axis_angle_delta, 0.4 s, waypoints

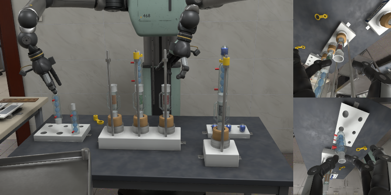R 503 -430 234, -12 32 -94, -94 -34 0, 12, tips 0 -16 144, 23 77 145, 0 13 146, -23 78 145. L 521 82 293, 14 -26 -95, 84 54 -2, 47, tips 0 33 130, 23 -103 129, 0 -32 132, -23 -100 131. Base. Camera 1784 99 611, -95 -10 -31, -9 100 -3

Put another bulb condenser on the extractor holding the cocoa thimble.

right position: 0.3 4.8 12.7; rotation: 0.01 0.00 -1.00 27.6; gripper: 0.0; thumb: 0.0 2.2 -1.1; index: 0.0 0.0 0.0; middle: 0.0 -3.2 -1.8; ring: 0.0 0.1 0.0
left position: -1.6 12.1 -3.3; rotation: -0.04 -0.06 1.00 27.4; gripper: 6.8; thumb: 0.0 1.1 1.2; index: 0.0 0.0 0.0; middle: 0.0 -1.1 1.3; ring: 0.0 -0.3 -0.3
base: 0.0 0.0 0.0
